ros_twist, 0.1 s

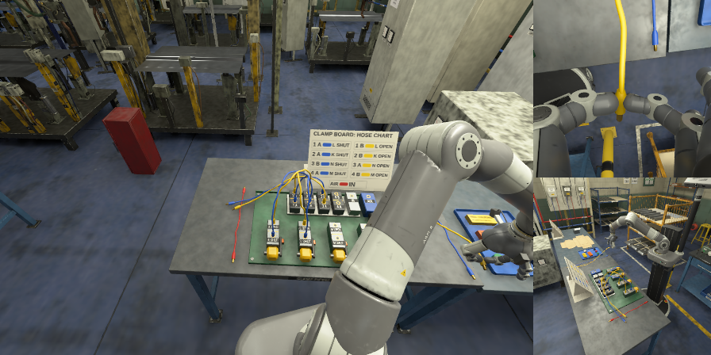R 196 -610 183, 1 -8 -100, -42 -90 7, 4, tips 0 -16 157, 30 95 176, 0 11 160, -30 98 175. Base. Head -13 45. Camera 19 138 905, 69 -16 -71, -22 -97 0

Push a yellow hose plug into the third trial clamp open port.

twist: {linear: {x: -0.119, y: 0.001, z: 0.211}, angular: {x: -0.12, y: -0.21, z: 0.01}}
gripper: {position: 0.000}
thumb: {thumb_x: 0.000, thumb_y: 0.000, thumb_z: 0.000}
index: {index_x: 0.000, index_y: 0.000, index_z: 0.000}
middle: {middle_x: 0.000, middle_y: 0.000, middle_z: 0.000}
ring: {ring_x: 0.000, ring_y: 0.000, ring_z: 0.000}
cmd_vel: {linear: {x: 0.000, y: 0.000}, angular: {z: 0.00}}
head: {pan: 0.00, tilt: 0.00}
